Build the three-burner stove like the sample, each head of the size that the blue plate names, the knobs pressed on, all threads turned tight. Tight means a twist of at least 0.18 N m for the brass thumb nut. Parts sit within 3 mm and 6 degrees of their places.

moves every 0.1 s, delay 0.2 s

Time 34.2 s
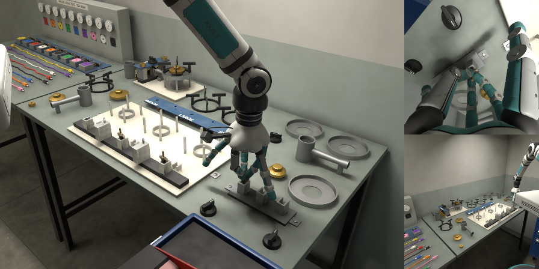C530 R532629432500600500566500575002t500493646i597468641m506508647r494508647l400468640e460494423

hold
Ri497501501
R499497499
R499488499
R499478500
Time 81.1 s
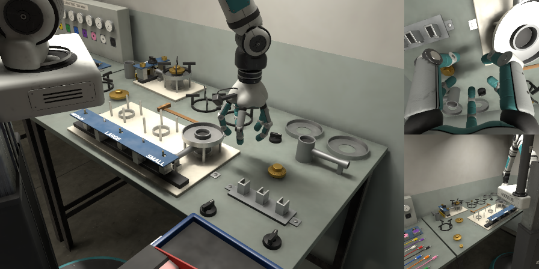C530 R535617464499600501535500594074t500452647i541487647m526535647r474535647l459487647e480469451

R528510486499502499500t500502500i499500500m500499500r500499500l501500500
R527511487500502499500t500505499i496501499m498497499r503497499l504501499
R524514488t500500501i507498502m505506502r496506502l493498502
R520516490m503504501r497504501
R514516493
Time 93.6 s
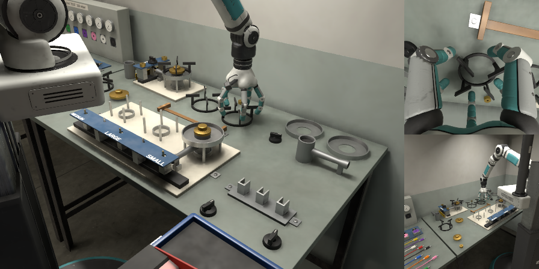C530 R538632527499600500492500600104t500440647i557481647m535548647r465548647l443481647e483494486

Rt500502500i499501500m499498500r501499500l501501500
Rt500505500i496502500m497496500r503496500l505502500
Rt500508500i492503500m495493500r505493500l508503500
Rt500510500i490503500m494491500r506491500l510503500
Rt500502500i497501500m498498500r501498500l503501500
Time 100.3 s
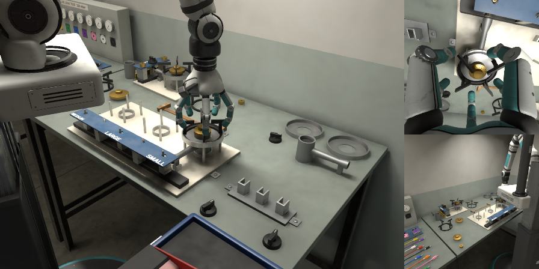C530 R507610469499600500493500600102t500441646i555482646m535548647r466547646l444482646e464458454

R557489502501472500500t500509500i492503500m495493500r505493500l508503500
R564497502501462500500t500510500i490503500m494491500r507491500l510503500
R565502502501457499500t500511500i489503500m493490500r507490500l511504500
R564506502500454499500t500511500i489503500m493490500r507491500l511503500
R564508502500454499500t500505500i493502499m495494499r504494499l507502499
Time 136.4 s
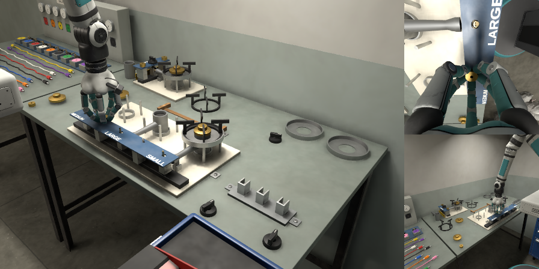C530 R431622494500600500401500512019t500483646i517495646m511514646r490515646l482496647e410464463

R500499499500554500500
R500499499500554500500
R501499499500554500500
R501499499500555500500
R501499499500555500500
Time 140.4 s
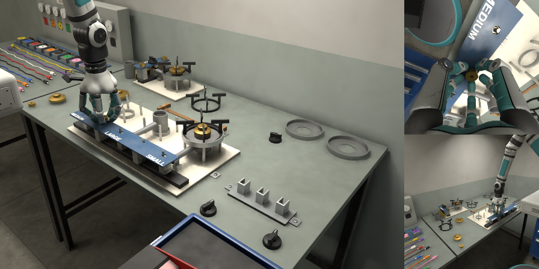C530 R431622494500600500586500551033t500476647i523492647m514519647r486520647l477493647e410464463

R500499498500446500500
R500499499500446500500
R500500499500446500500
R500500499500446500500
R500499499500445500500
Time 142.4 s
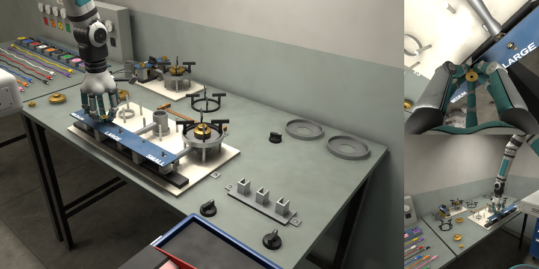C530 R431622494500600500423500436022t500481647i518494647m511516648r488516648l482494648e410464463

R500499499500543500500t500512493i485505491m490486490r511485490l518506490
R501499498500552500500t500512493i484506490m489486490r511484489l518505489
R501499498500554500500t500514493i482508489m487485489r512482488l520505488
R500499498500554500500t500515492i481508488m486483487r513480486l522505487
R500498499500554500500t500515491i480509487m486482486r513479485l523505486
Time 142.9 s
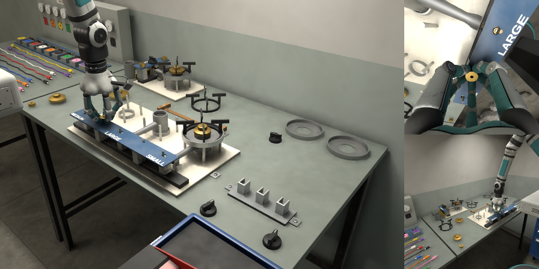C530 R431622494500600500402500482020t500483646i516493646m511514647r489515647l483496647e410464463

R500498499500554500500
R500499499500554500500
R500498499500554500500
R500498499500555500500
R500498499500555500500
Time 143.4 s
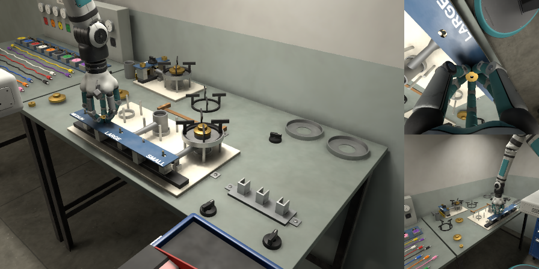C530 R431622494500600500432500573019t500483646i516494646m511514646r489515647l484495646e410464463

R500498499500554500500
R501498499500554500500
R501498499500554500500i481510487m485483486l523504486
R500498499500554500500
R500498499500554500500
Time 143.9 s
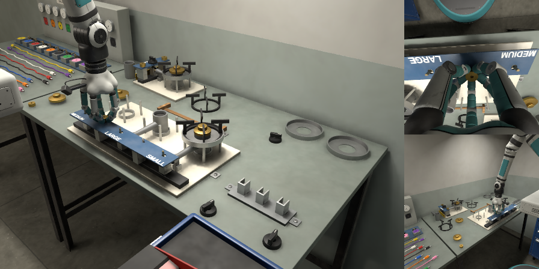C530 R431622494500600500526500597019t500483646i516494646m511514646r489515647l484495646e410464463

R501498499500555500500
R501498499500555500500
R501498499501554500500
R501498499501554500500
R501498499500554500500
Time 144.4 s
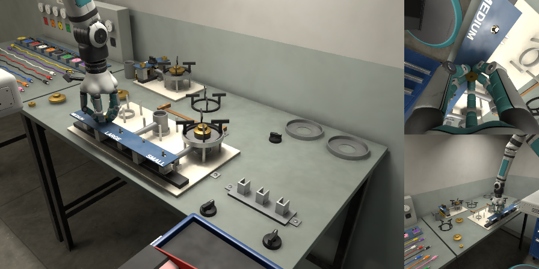C530 R431622494500600500595500530019t500483646i516494646m510514646r489514647l484495647e410465463

R501498499500554500500
R500498498500554500500
R500498498500555500500
R501498498500555500500
R501498498500554500500
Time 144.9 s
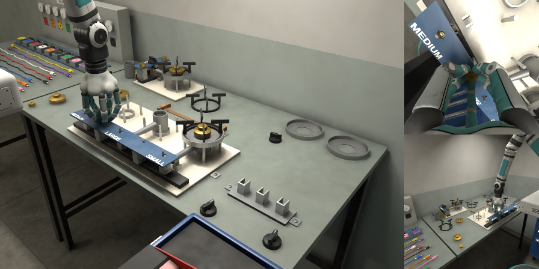C530 R431622494500600500577500436019t500482646i516494646m510514646r489514647l484494647e410465463

R500498499500554499500
R500498499500552499500t500512494i485508491m489487491r510484490l518504490
R500498498500543500500t500504498i495503497m496495497r504494497l506502497
R501498498500531500500t500499500i500499500m501500500r500501500l499500500
R500499499500517500500i501500500
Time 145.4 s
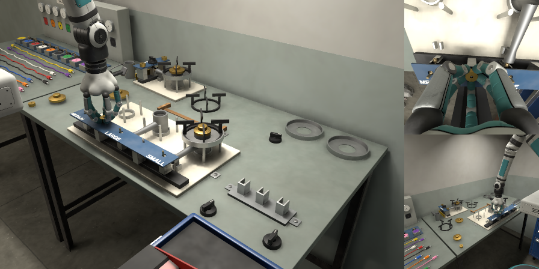C530 R431622494500600500488500401019t500482646i516494646m510514646r489514647l484494647e410465463

R500499499500502500500t500499500i501500500m500501500r500500499
R500499499500479500500m500501499r499500499l500499499
R500499499501458500500t500497499i503500499m501502499r498501499l498498499
R500499498501447500500t500495499i505499499m503504499r497504499l494498499
R500499498500445500500t500495500i505499500m504504500r498504500l495499500
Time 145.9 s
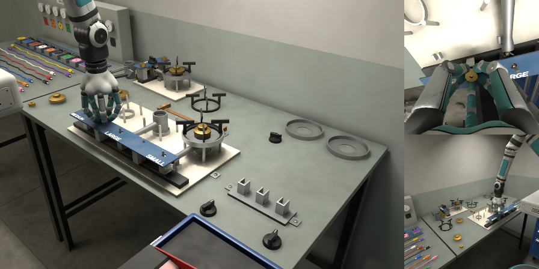C530 R431622494500600500465500406024t500480647i518493647m511515647r488516647l481494647e410464463

R500500499500446500500t500498500m503503500
R500500499500446500500m501501500
R500499498500446500500
R500499498500446500500
R500499499501446500500
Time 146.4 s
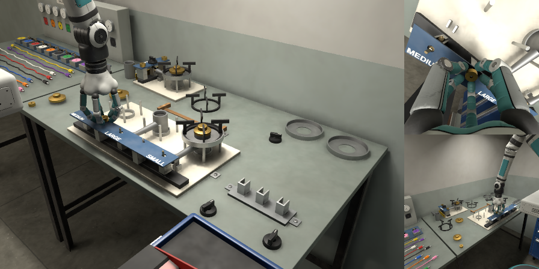C530 R431622494500600500565500424033t500476646i523492646m515520646r485520647l477492647e410465463

R500499499501446500500m500500501
R501499499500446500500
R500499499500445500500
R500500499500445500500
R500499498500446500500
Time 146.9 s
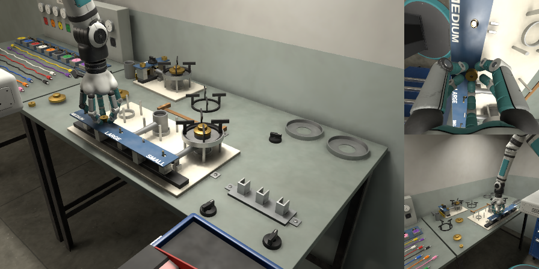C530 R431622494500600500599500514034t500476646i523492646m515520647r485520647l477492647e410464463

R500499498500446500500
R500499499500446500500
R500500499500446500500
R500499499500446500500
R500499499500446500500
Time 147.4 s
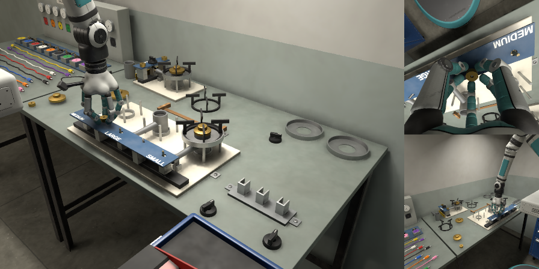C530 R431622494500600500541500591033t500476646i523492646m515520647r485520647l477492647e410464463

R500499499500446500500
R500499498500446500500
R500499498500446500500
R500499499501445500500
R500500499501445500500
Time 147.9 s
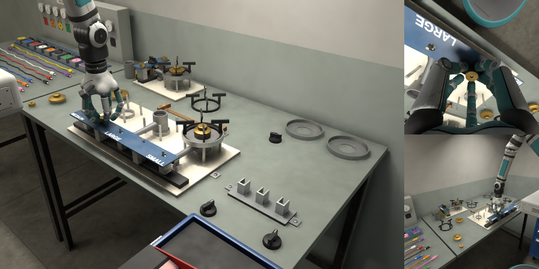C530 R431622494500600500454500589033t500476646i523492646m515520647r485520647l477492647e410464463

R501499499500446500500
R500499499500446500500
R500499499500446500500
R500499498500448500500i500500501m498498500r501499500l502501500
R500499498500457500500t500504501i496501501m496495500r503496500l505502500
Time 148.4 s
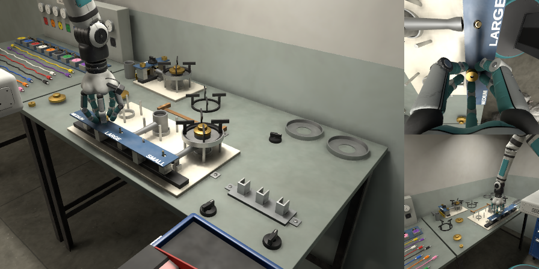C530 R431622494500600500400500499033t500476646i523492646m515520647r485520647l477492647e410464463

R500499499501469500500i496502500
R500500499501483500500t500504501i495502500m496495500r503496500l505501500
Rt500506500i494502500m496495500r503496500l505501500
Rt500506500m499499499r503496500l505502500
R500499499500500500500t500501499i494502499l500500499
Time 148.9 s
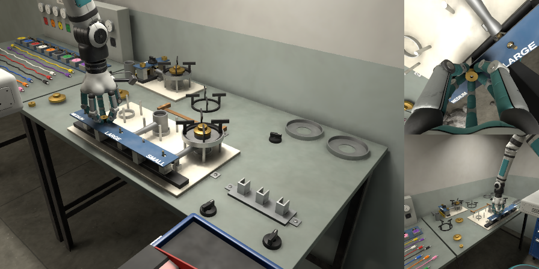C530 R431622494500600500423500436025t500479647i520494647m512516648r488516647l481494647e410464463

R500500499500503500500t500506497i493502496m494491495r504494496l507502496
R500500498500521500500t500512493i485505491m489483490r509487491l515505491
R500499499500540500500t500517490i478507485m485478485r513481485l523507486
R500499499500548500500t500518489m485479484r514481485
R501499499500550500500t500517490
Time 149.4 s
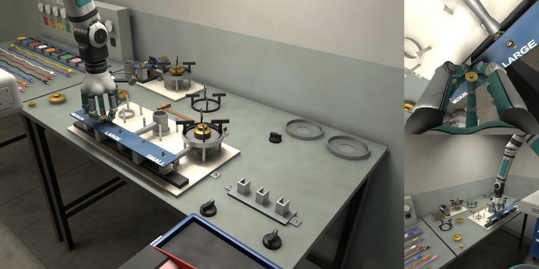C530 R431622494500600500416500445020t500482647i516494647m510515647r489515647l482494647e410464463

R501498499500550500500r513482486l521508486
R500498499500550500500m486478485
R500498499500550500500
R500498498500550500500
R500498498500550500500
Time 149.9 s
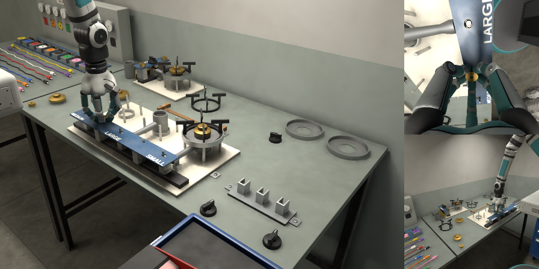C530 R431622494500600500405500532019t500482647i516495647m510515647r491514646l484494646e410465463

R500498499500550500500r511481487l521507487
R500498499500550500500i478508486
R500498499500550500500
R501498499500551500500
R501498499500551500500
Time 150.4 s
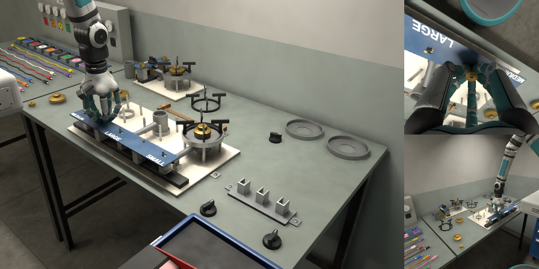C530 R431622494500600500469500595019t500482647i516495647m510515647r490514646l484494646e410465463

R500498499500550500500
R500498499500550499500
R500498499500550500500
R501498499500549500500
R501498498500546500500
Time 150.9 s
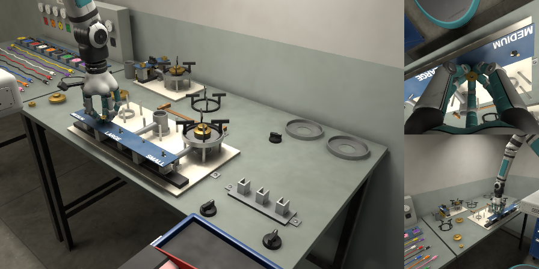C530 R431622494500600500558500582019t500482647i516494647m510515647r490514646l484495646e410465463

R500498499500543500500i479512485r508479487l521504487
R500498498500541500500i480514485m483482485l522502487
R500498498500540500500i481515485r506477486l523501487
R500498498500540500500
R500498498500540500500i481516485m482483485r505477486l523499487
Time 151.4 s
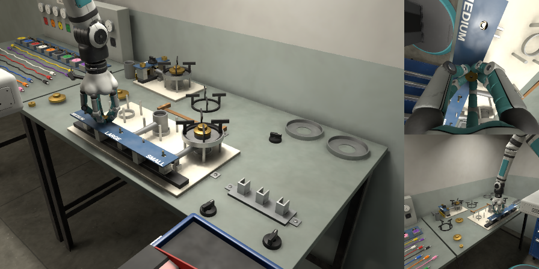C530 R431622494500600500598500519019t500482647i515491646m512512647r493516646l483498646e410465463

R500498498500540500500
R500498498500539500500i483519485m479486486r502475486l524495487
R500498498500531500500i484522485m478488486r500473486l525492487
R500498499500521500500i484524485m476490486r499473486l525489487
R501498499500514500500m474491486l524487487
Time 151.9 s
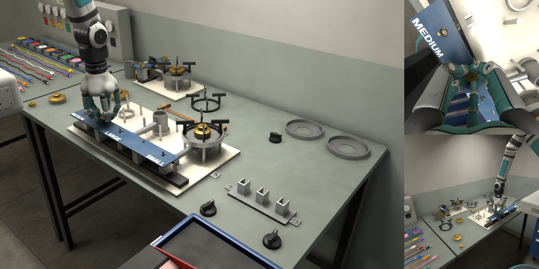C530 R431622494500600500586500449019t500483646i513489646m514509646r495517646l483501646e410465463

R501498499500512500500t501516491i484525485m472492485r505477486l524486487
R501498499501510500500
R501498499501509500500t501516491m471492485l525487487
R501498499500508500500
R501498499500507500500
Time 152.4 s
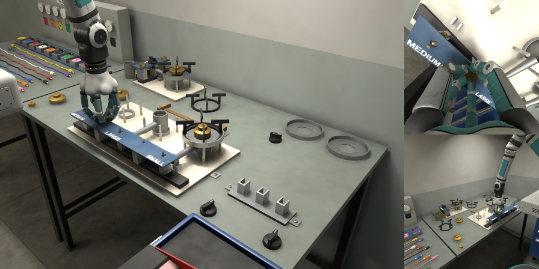C530 R431622494500600500565500424018t500483646i513488646m515509647r490513646l483500646e410465463

R501498499500505500500
R501498499500504500500
hold
hold
Rt501516491i485525486l526487486
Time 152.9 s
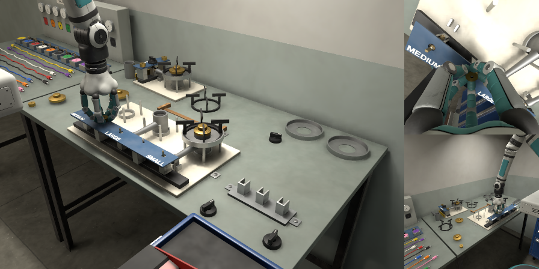C530 R431622494500600500559500419018t500483646i513488646m515509647r490513646l483500646e410465463

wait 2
Rt500508496i490509494m485495494r504489494l514495494
Rt500501500i499500500m500499500r500499500l500501500
Rt500499500i501500500m500501500r499500500l499500500
Rm500501500r499500500l499499500
Rt500500499i501501499m499502499r499500499
Rt500500499i501501499r499500499l500498499
Rt500496499i506500499m502505499r497503499l497496499
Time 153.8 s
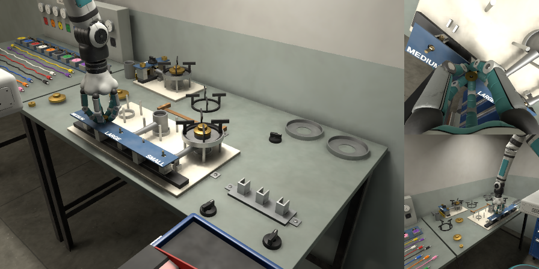C530 R431622494500600500558500418022t500480647i514486646m516509647r489516647l481501647e410465463

Rt500494499i509501500m502508500r495505500l495494500
Ri509504501m500508501r496505501l494493500
Rt500498501i505504502m499506501r499502501l497494501
Rt500500501i502504501m498504501l500497501
Rm499502500
Rm499501500l501500500
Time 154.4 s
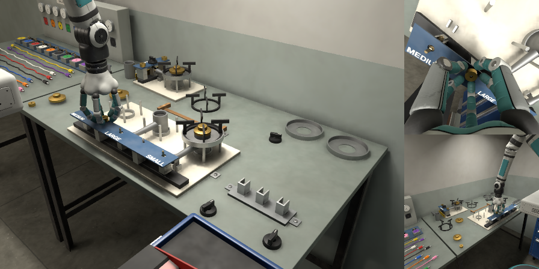C530 R431622494500600500557500418034t500474646i524490646m516518647r485520647l475493646e410465463

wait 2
R500490498
R499480499
R493474504
R483473511500498500500t500499500i501500500m500501500r499501500l499500500
R470479522500491500500
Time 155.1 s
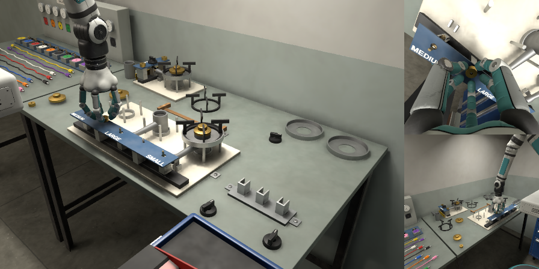C530 R431618494500600500557500418034t500475647i524492647m515520647r486520647l476492647e408462461

R458488531500483500500
R452497535500472500500
R450501536500462500500
R451504536501457501500
R451506536501456501500
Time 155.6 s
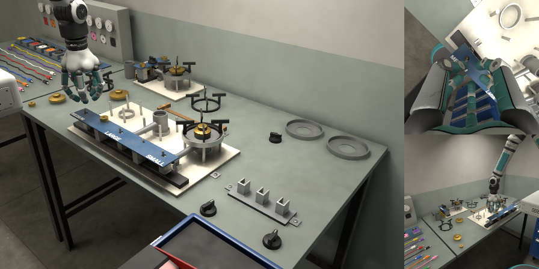C530 R414610507501600500576499435036t500474647i525492647m515521647r485521647l475492647e395458461

R451508535500455501500
R451508536500455501500
R451508536501455501500
R451508536501456501500
R451509536500456501500
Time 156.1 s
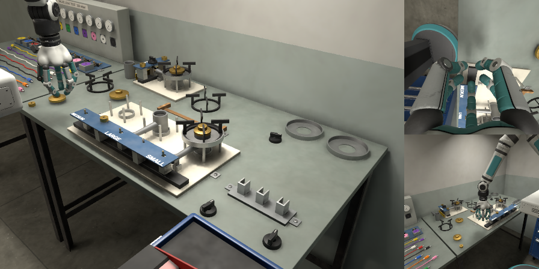C530 R388613527501600499599499511036t500474647i525492647m515521647r485521647l475492647e382464473

R452510535500457501500
R452512535501460501500
R453514534501465501500
R457520531501475500500
R462524527501486500500
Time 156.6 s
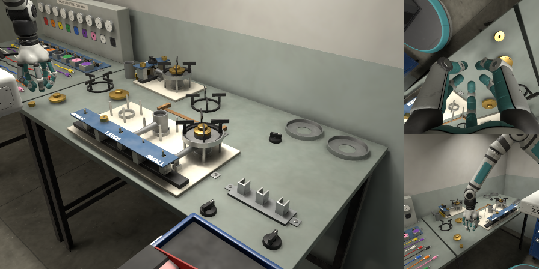C530 R361619547500600500562500579036t500474647i525492647m515521647r485521647l475492647e369476485

R475524518
R488520509501499501500
R496511502
R499503499
hold
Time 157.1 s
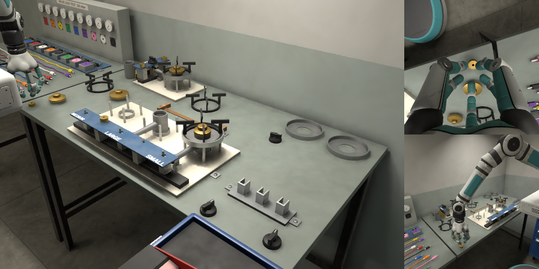C530 R344631560500600500540500592036t500474647i525492647m515521647r485521647l475492647e360491494

R501499498500500500500
R501499499
hold
R500500499
R500506499
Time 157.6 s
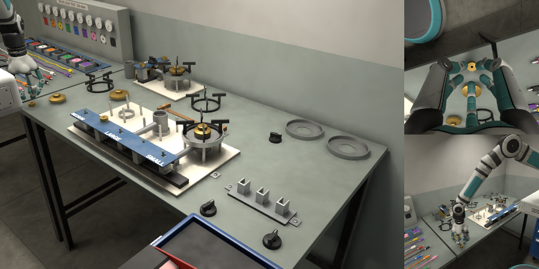C530 R344632560500600500540500592036t500474647i525492647m515521647r485521647l475492647e359492494

R500512500
R501517500
R501517500
R500515498
R500510498
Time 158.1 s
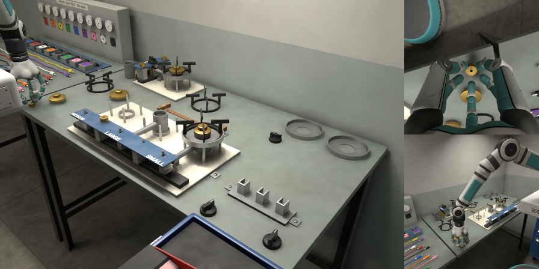C530 R344638560500600500540500592036t500474647i525492647m515521647r485521647l475492647e359496496

hold
R500500499
Rt500503500i498501500m499498500r501499500l502500500
Rt500506500i495502500m497495500r503496500l505501500
Ri495502500
Rt500506500i494502500m496495500r503496500l505502500
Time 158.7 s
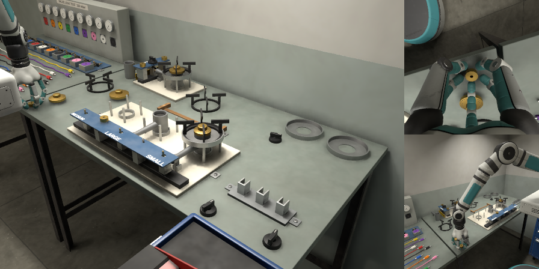C530 R344642560500600500540500592035t500474647i525492647m515521647r485521647l475492647e359500497

Rt500506500i494502500m496495500r503496500l505502500
Rt500506500i494502500m496495500r503496500l505502500
Rt500501499i494502499m499499499r501499499l506502499
Rt500505497i495501497m496495496r503496497l504501497
Rt500509495i490503494m493490493r507491494l510503494
